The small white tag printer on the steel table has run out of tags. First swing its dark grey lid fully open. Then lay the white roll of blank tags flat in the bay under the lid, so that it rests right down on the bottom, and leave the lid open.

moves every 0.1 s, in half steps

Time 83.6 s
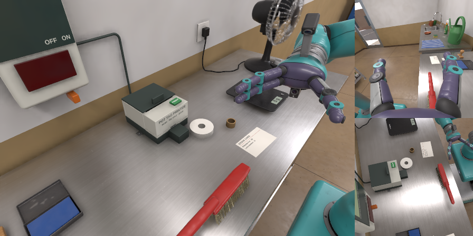C539 R537542310440507420421509561106t500437622i510562623m490562623e605516303

Rt500501500i500499500m500499500
R498502504500502498500t500509500i500491500m500491500
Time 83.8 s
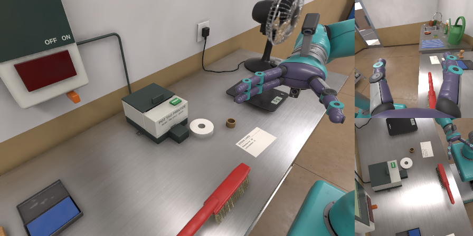C539 R537542310440507420421509561106t500437622i510561623m490561623e605516303

R495506511500506496500t500512500i500488500m500488500
R487512527501514492500t500511499i500489499m500489499
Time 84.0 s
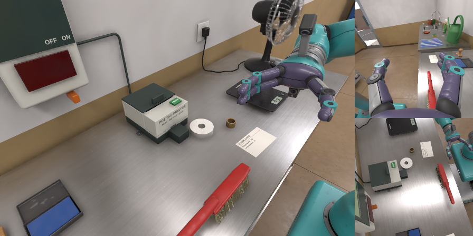C539 R536543312438508422423511563091t500446623i510552624m490552624e605516303

R477518540501524488500t500508499i500490499m500490499
R470522551504530484500t500506500i500489500m500489500
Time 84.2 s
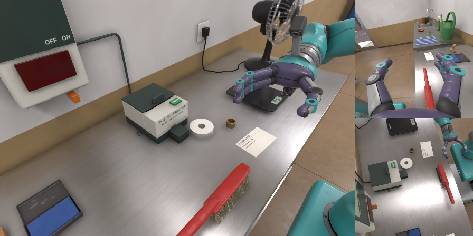C539 R534545317431512428430514570081t500451622i510546623m490546623e604516304

R467526556504534480500t500506500i500495500m500495500
R466528560505536478500t500506500i500495500m500495500
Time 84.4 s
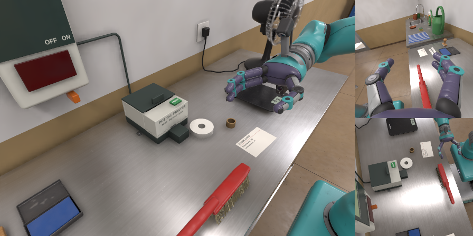C539 R530548323424518437439518578074t500454622i510542623m490542623e604516305

R466528560504536480500t500507500i500496500m500496500
R464528560504536480500t500498500
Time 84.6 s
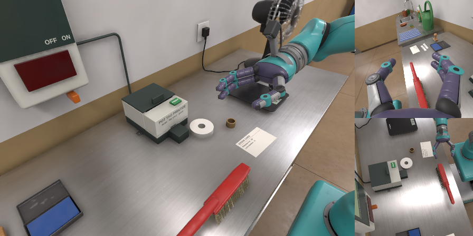C539 R526551329419524447451520585068t500458622i510540623m490540623e604516305

R464528560505538478500t500503501i500493500m500493500
R464528560505538478500t500503500i500499500m500499500
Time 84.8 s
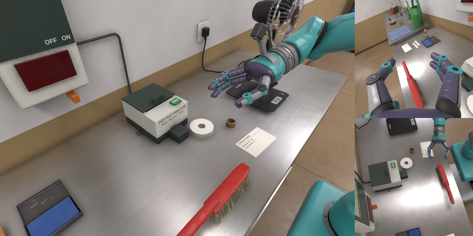C539 R522554336415531458464523590065t500457623i510537623m490537623e603516306

R465526558504538480500i500497500m500497500
R463526558504538480500i500502500m500502500
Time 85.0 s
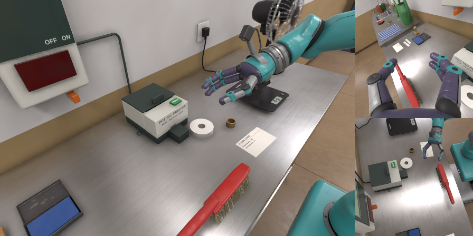C539 R519557342413538469477524594062t500460623i510537623m490537623e603516307

R464528560504538480500
R462528560505536478500
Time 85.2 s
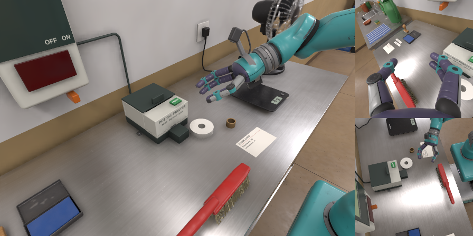C539 R515560349412544481491524597063t500461622i510538623m490538623e602516308

R462528560507536479500
R462528560507536479500
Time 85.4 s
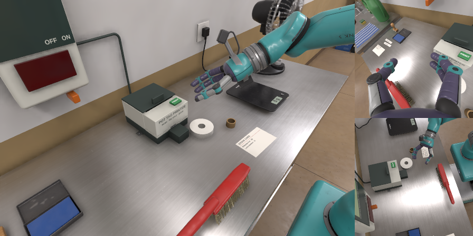C539 R510564356415553495508522597063t500461622i510538623m490538623e599517310

R462528560504538480500
R462528560504538480500
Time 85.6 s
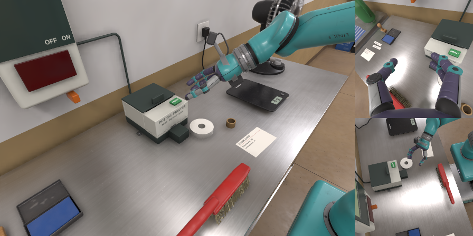C539 R507566361418557504519520596063t500461622i510538623m490538623e597517312

R462528560504538480500
R463528558506536481500
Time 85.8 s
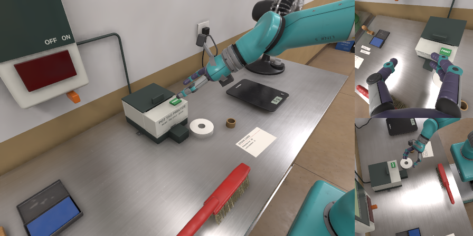C539 R504569368424563514532517593063t500461622i510538623m490538623e594518314

R461528560506536481500
R459526559506536481500
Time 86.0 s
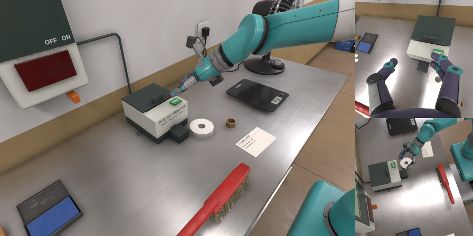C539 R500573374431568525544513589063t500461622i510538623m490538623e589519317

R459526559504536480500
R461526558504536480500
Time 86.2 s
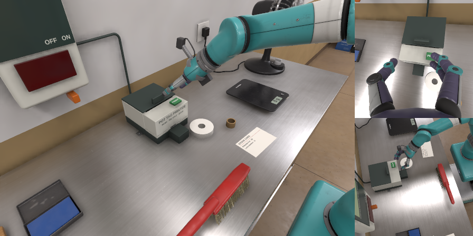C539 R496575380440573533556509583063t500461622i510538623m490538623e583522321

R465526554506534483500
R472520545506526487500
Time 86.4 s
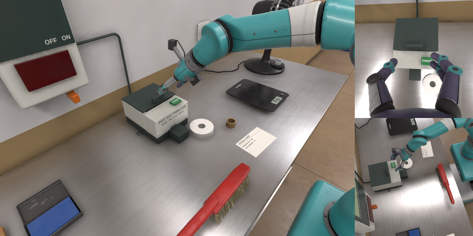C539 R492578386448575541565504576063t500461622i510538623m490538623e576525324

R482512530503518490500
R490506515503510494500
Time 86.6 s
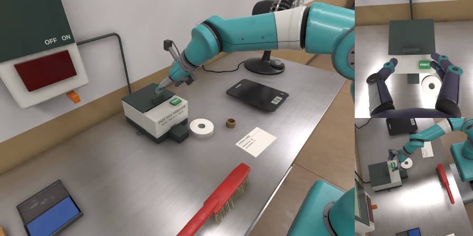C539 R491579389453577544569501572063t500461622i510538623m490538623e572528326

R495504505
hold
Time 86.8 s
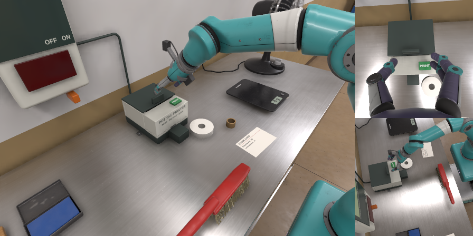C539 R491579389454576545570500572063t500461622i510538623m490538623e571529326

hold
hold
R498500500
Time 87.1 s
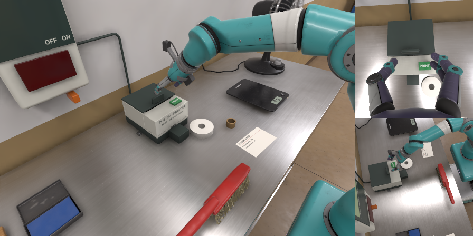C539 R491579389454576545570500572063t500461622i510538623m490538623e571529326

R494506501
R490512503498500498500
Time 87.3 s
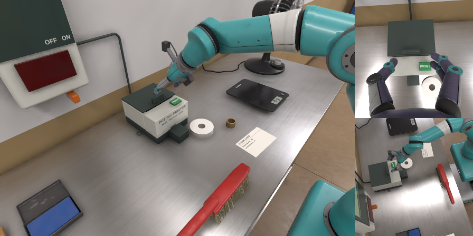C539 R490580389454577545570500572063t500461622i510538623m490538623e570529327

R479524508t500504500i500497500m500497500
R471532511498500498500t500503500
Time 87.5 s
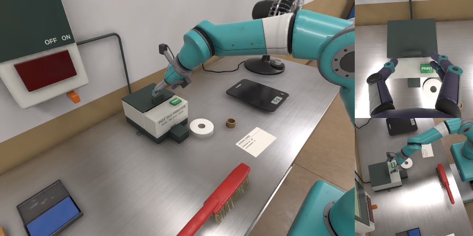C539 R488583390455577544570500572061t500462622i510537623m490537623e568531328

R472540515498500498500t500504500i500496500m500496500
R478542517498500498500t500502500i500498500m500498500
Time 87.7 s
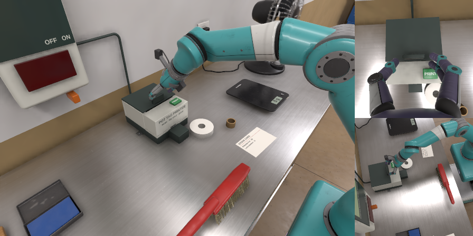C539 R485587392456578543570500572057t500464622i510535623m490535623e565534330

R484534514t500506500i500495500m500495500
R491522509498500500500t500504500i500495500m500495500
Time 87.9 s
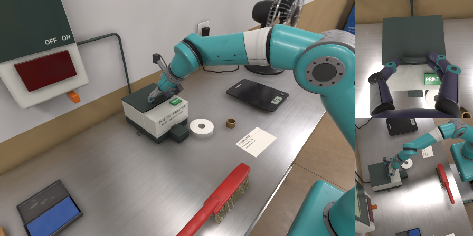C539 R483591393456579543570500572050t500468622i510532623m490532623e562537332

Rt500505500i500495500m500495500
R500502502
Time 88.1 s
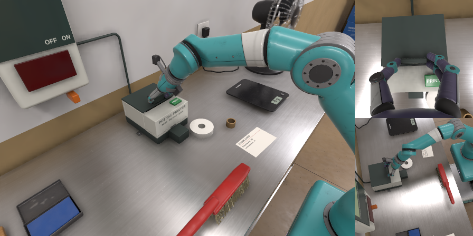C539 R483591393456579543570500572047t500469623i510530623m490530623e562538332

Rt500507498i500495499m500495499
Rt500512498i500492499m500492499
Rt500512498
R500498500t500513498i500491499m500490499
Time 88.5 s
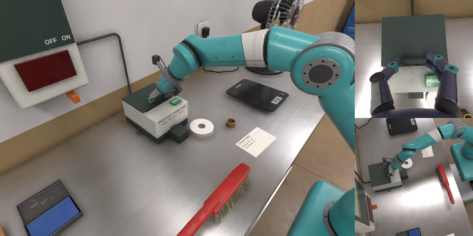C539 R483591393456579543570500572045t500470622i510529623m490529623e562538332

R500490502502500500500
R498480504502500502500
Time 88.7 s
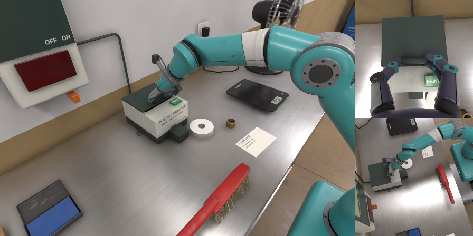C539 R483590393456579543570500572044t500470622i510529623m490529623e562538332

R493464507503500504500
R488454513503500504500t500513497
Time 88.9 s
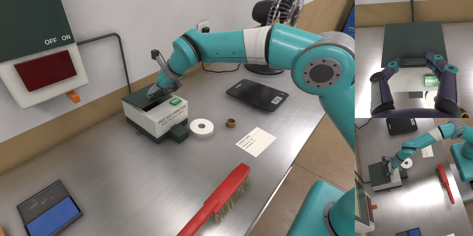C539 R482586394454577544570500572045t500470622i510529623m490529623e562537332

R484450518505500505500
R481454520505500505500t500510498i500493499m500493499
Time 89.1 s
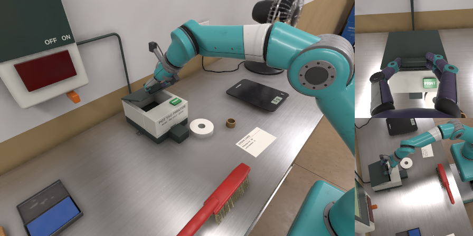C539 R480581396453576545569500572045t500470622i510529623m490529623e561539333

R484464518503500504500t500503500i500498500m500498500
R486476512503500504500t500499500i500501500m500501500
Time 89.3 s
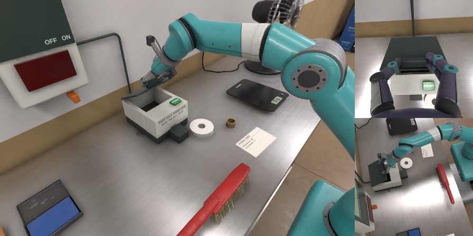C539 R478578398452575546569500572046t500469622i510529624m490530623e559541334

R493488507t500498500i500502500m500502500
Rt500497500i500504500m500503500
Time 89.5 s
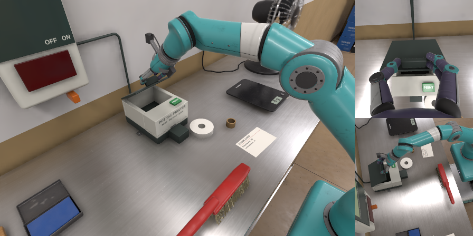C539 R478577398452574547569500572049t500467622i510530624m490531623e559541335

Rt500496500i500505500m500504500
R500500500t500492500i500509500m500508500
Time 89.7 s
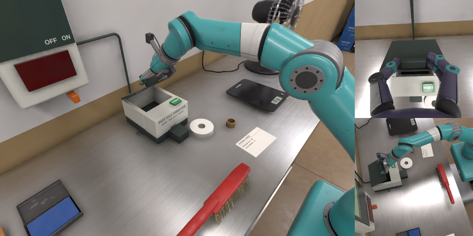C539 R478577398452574547569500572054t500465622i510533624m490533623e559541335

hold
R502498498m500505500
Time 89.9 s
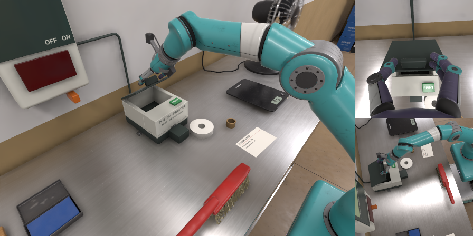C539 R478576398452574547569500572063t500460623i510538624m490538623e559541335

R507492493t500494500i500507500m500507500
R516488484t500494500i500507500m500507500
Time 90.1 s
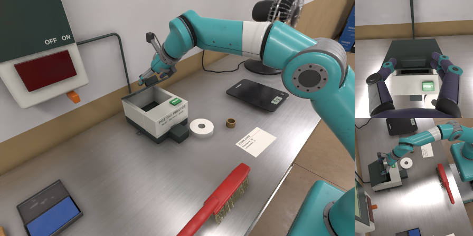C539 R479576397452574547569500572070t500457623i510542624m490541623e560540334

R527488473502500502500t500487500i500513500m500514500
R534502466504500502500t500488500i500511500
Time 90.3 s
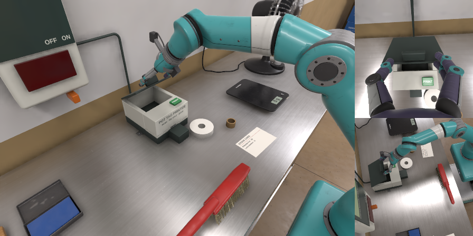C539 R482575394451573547569500572084t500450623i510549624m490549624e563536331

R536528466503500504500i500508499
R527548475503500504500
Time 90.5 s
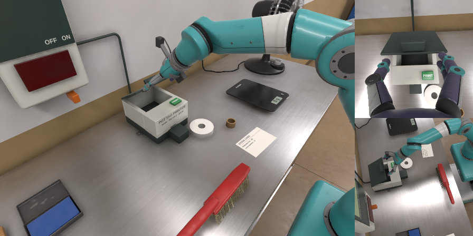C539 R486580390449571549569500572094t500445623i510554623m490553623e569530327

R509554489
R491546505502500502500
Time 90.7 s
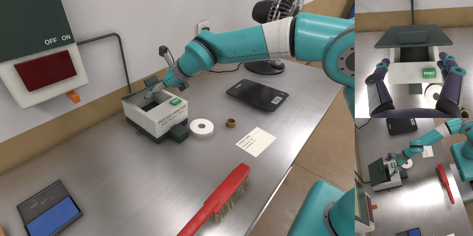C539 R486584390449571549569500572095t500445623i510554623m490553623e569530327

R475532523502500502500
R468514534504500502500
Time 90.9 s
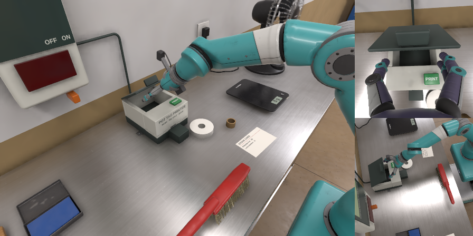C539 R483586393448570550570500572095t500444623i510554623m490553623e567532328

R465484536504500502500t500501500
R463462536505500505500
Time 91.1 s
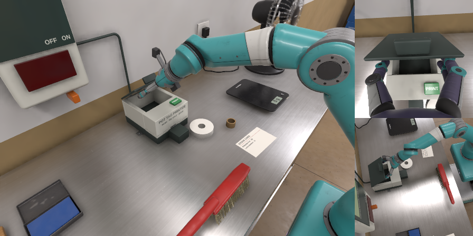C539 R479584397448569551570500572095t500445623i510554623m490553623e563536331

R456454543505500507500
R450460548507500509500
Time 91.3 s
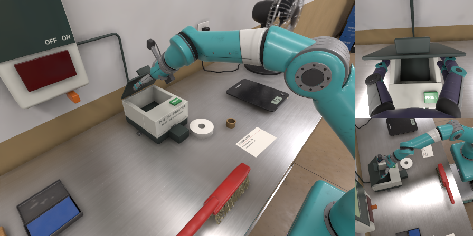C539 R473578403446566552570500572094t500445623i510554623m490553623e558543335

R447472552511500511500
R452484547514500514500
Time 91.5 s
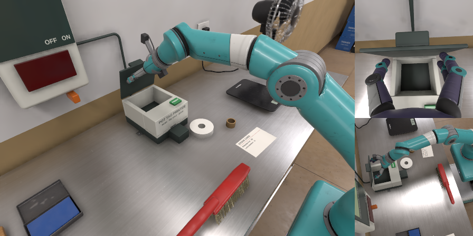C539 R469577407444562554570500572094t500445623i510554623m490553623e556547337

R459496539516500516500
R468502528516500516500
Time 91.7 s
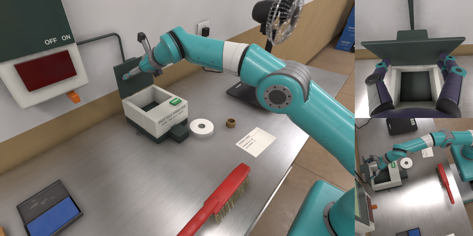C539 R465577410441556558570500572094t500445623i510554623m490553623e553553340

R479504520512500514500
R486502512509500509500i500500501
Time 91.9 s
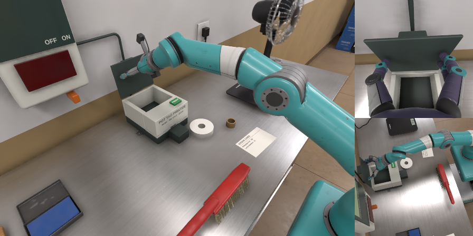C539 R463577412439551560570500572094t500445623i510554623m490553623e552555340

hold
Ri500499501
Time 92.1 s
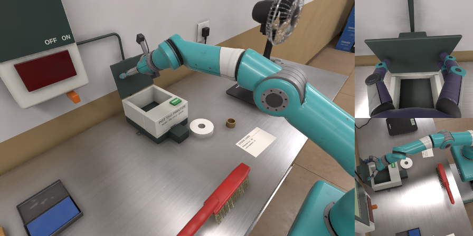C539 R463577412438550561570500571095t500445623i510556623m490553623e552555340

R498502504500498500500
hold
hold
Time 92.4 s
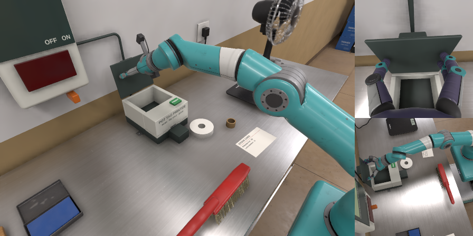C539 R463577412438550561570500571095t500445623i510556623m490553623e551555340

R506504499498496498500i500497501
R519508492498494496500
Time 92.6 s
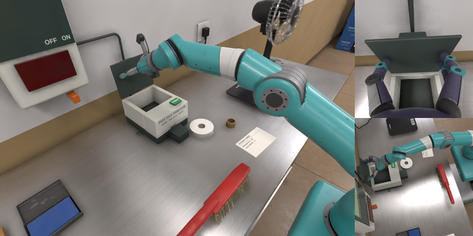C539 R463577412438550561570500572095t500445623i510555623m490553623e552554340

R543514481497492496500i500498500
R564514470493490493500i500500499
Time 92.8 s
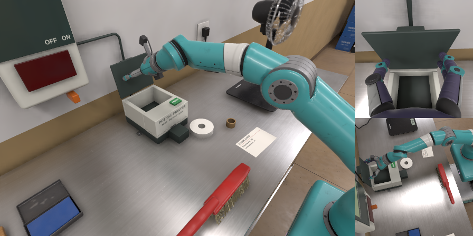C539 R467578411437552559568499573094t500445623i510553624m490553623e556548339

R581518464491488489500
R588524458492488487500
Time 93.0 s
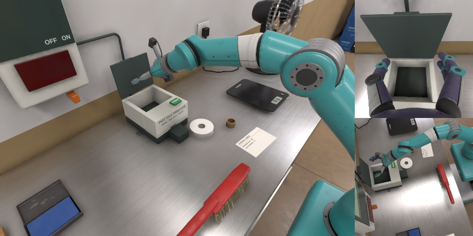C539 R475580407437555555565499576094t500445623i510553623m490553623e562539336

R590526457492488487500i500501500
R590526457490486485500
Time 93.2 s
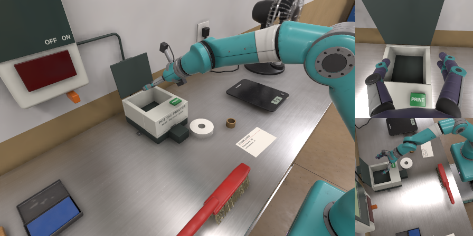C539 R484583402437559551562499579094t500445623i510554623m490553623e569533333

R590530459490486485500
R588536458490486485500
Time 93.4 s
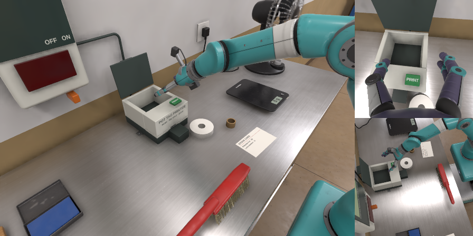C539 R494586398438563546558498582094t500445623i510554623m490554623e575528330

R586540458490486487500
R585544460490484487500
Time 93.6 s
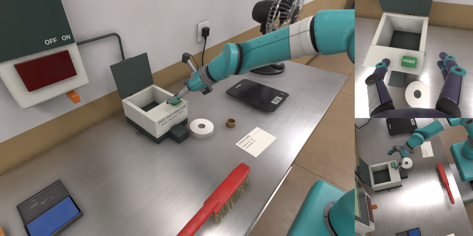C539 R503590393439568541554498584094t500445623i510554623m490554623e580525328

R583550462490484485500
R579554461490484485500
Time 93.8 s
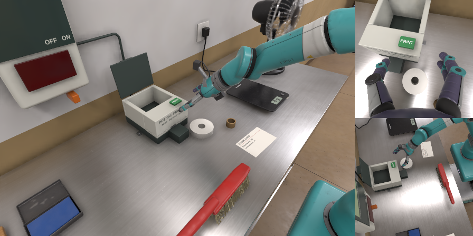C539 R511595389440572536549498587094t500445623i510554623m490554623e584523326

R571552464490486487500
R560548471491488489500
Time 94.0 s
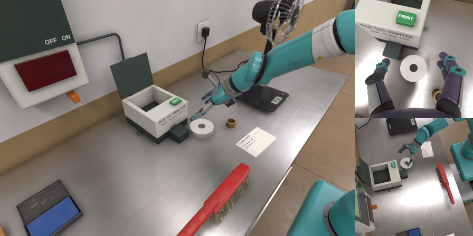C539 R519600385442575530545499589094t500445623i510554623m490554623e587522325

R541536481493490491500
R524524489
